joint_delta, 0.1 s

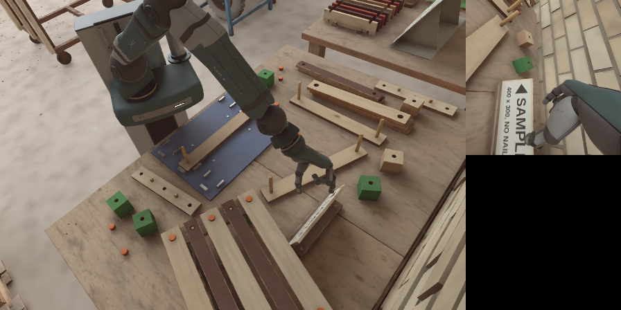R joints -34 42 96 -3 -41, 615 361 1010, 43 -19 -88, 41 91 0, 46, tips 15 5 124, 15 89 125, 6 43 74. Torso joints 729. Base. Camera 982 67 1738, -62 14 -77, 36 93 -12

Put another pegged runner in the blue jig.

R499500500499500501t500500500i500500500m500500500 B515501552
